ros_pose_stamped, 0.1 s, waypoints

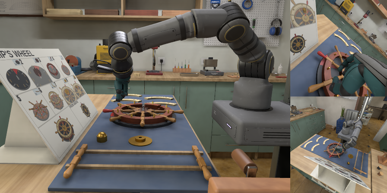R 545 75 89, 8 0 -100, -13 -99 -1, 8, tips 14 24 90, 15 54 92, 6 36 62. Base. Camera 450 808 268, 1 -98 -21, -100 -2 1
pose: {position: {x: 0.5447, y: 0.0747, z: 0.0888}, orientation: {x: -0.997, y: 0.066, z: -0.040, w: 0.001}}
gripper: {position: 0.0083}
thumb: {thumb_x: 0.0143, thumb_y: 0.0244, thumb_z: 0.0902}
index: {index_x: 0.0146, index_y: 0.0543, index_z: 0.0918}
middle: {middle_x: 0.0057, middle_y: 0.0362, middle_z: 0.0624}
base: {forward: 0.0000, left: 0.0000, turn_left: 0.000}

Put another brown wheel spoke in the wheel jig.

pose: {position: {x: 0.5563, y: 0.1225, z: 0.0884}, orientation: {x: -0.995, y: -0.091, z: -0.035, w: -0.001}}
gripper: {position: 0.0087}
thumb: {thumb_x: 0.0144, thumb_y: 0.0245, thumb_z: 0.0909}
middle: {middle_x: 0.0057, middle_y: 0.0363, middle_z: 0.0625}
base: {forward: 0.0003, left: -0.0008, turn_left: 0.001}
